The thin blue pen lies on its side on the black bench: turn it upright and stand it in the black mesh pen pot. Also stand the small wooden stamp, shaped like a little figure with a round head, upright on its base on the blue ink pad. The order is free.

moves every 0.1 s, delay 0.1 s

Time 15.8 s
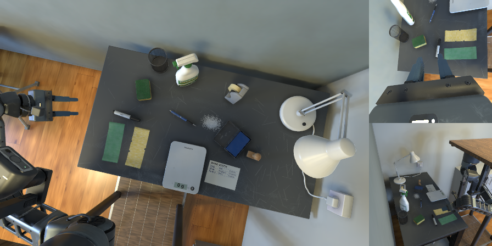C585 R405685279561578511498515401036e349681197

R535538491505510507500
R539534491505509508500
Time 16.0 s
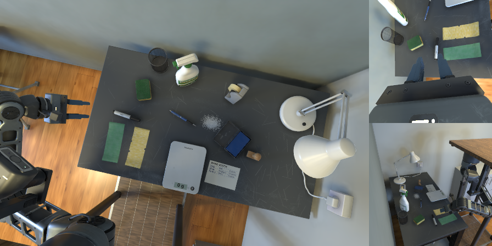C585 R410695278559580508489518402036e352686197

R542530490506508509500
R545526490506508509500
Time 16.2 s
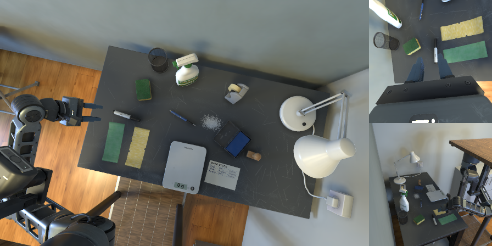C585 R419703276555583507481521404036e355691198

R546523491506507509500e514513519
R548521492505506510500e520519525
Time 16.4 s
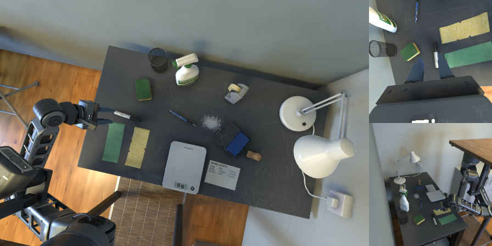C585 R428709275549587508474524406036e357693200

R549519492505505511500e528524531
R549516493506505512500e531522536
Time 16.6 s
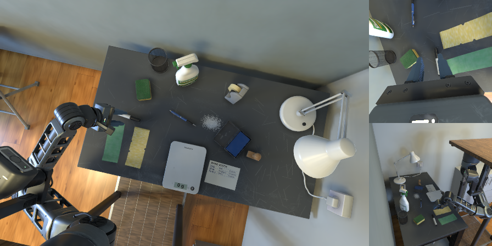C585 R439714273543590509468525409036e361697206

R549514494506504513500e529512543
R550513495505503514500e528500554
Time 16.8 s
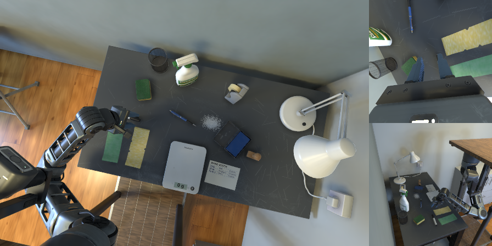C585 R449718272535593511462525411036e368702213

R550512495505503514500e531491562
R548511495505503515500e537484567
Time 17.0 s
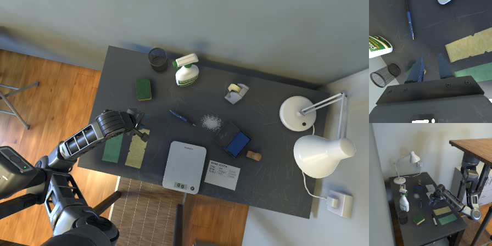C585 R460721271525596514457524413036e374703225

R547510496505502516500e549485565
R547509497504501516500e561489559
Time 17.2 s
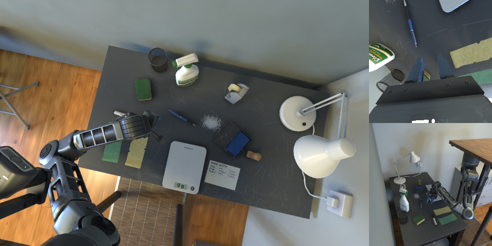C585 R470724271515597517453522415036e382699239

R547509497503500516500e566480558
R546509498503500517500e570464559
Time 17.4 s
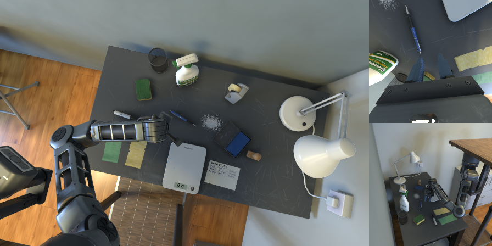C585 R481727271503598519450518415036e395697253

R545510499503500518500e576455554
R540511499502500517500e575458540
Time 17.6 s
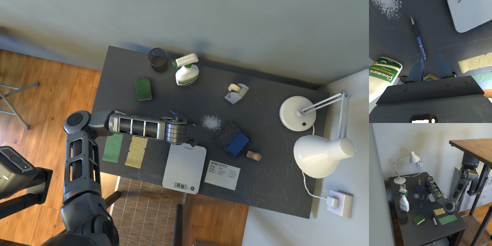C585 R490729271490597521448513416036e410690265

R534512499501499515500e568465526
R524511500500499511500e550476514
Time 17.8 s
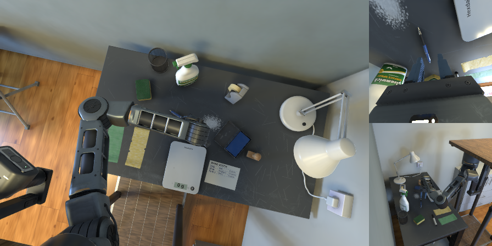C585 R499732271476594523447507416036e427680275

R514508500500499507500e531486506
R505503499500500504500
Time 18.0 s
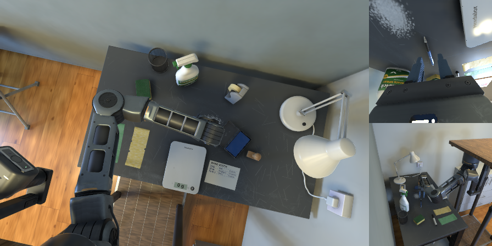C585 R505735271467592522447502415036e439675278

R502500499500500501500
hold
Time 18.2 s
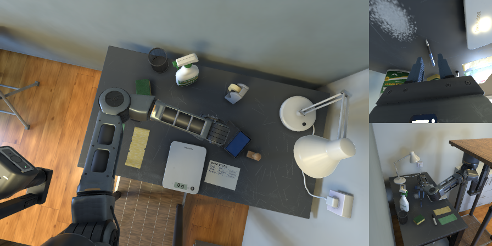C585 R507736271464591522448500415036e443673279

hold
hold
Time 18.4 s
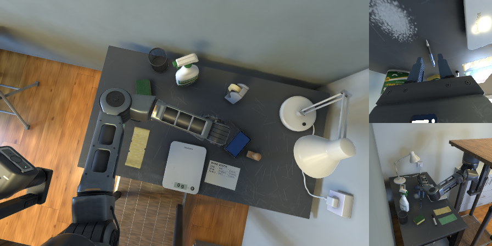C585 R507736271464591522448500415036e443673279

hold
R499498499
R498497499
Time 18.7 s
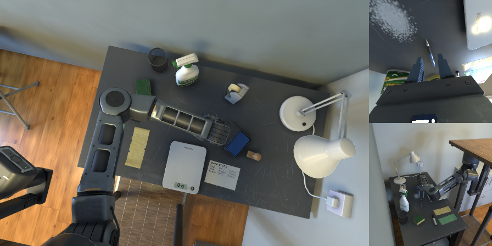C585 R507736271464591522448500415036e443673279

hold
hold
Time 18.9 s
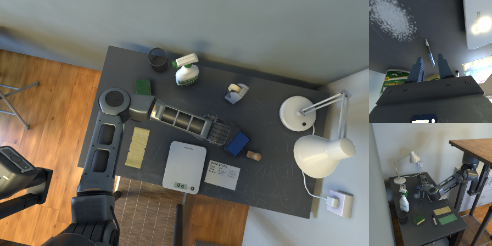C585 R506736271464591522448500415036e442673279

hold
R499504500500500500490e501497501
R498510501e501495502
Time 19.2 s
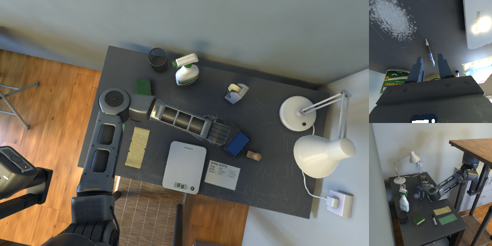C585 R506736271464591522448500415036e442673279

R496517503e501494502
R495522503500499500500e502491503
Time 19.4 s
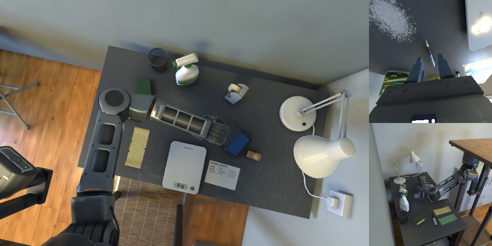C585 R506738271464591522448500415036e442672279

R495520503e504488504
R497514502e505487504
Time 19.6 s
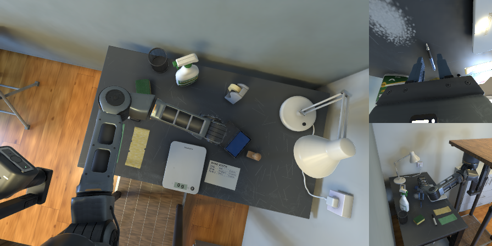C585 R505744272464591522448500414029e443670280

R498508500e505489503
R500503499e504492502
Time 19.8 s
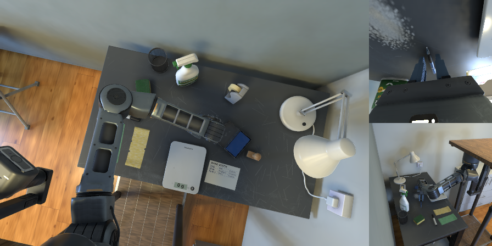C585 R504747273464591521449500414026e444667281

R500502499e502496501
hold
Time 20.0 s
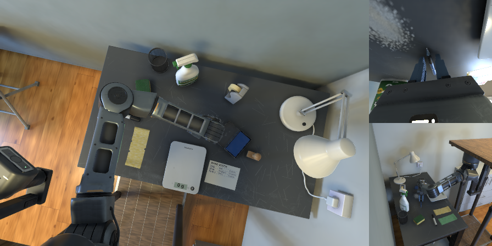C585 R504748273464591522449500414026e445665281

hold
R499500499
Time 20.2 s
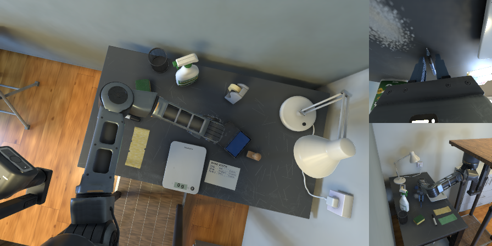C585 R504748273464591521449500414026e445664281

R500499499500500500480
hold
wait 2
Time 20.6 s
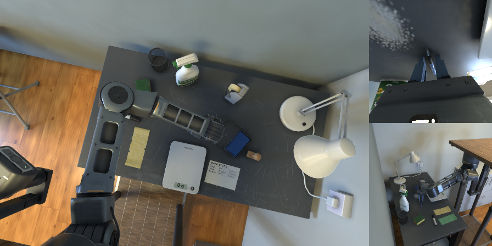C585 R504748273464591521449500414022e445664281

hold
R499499499
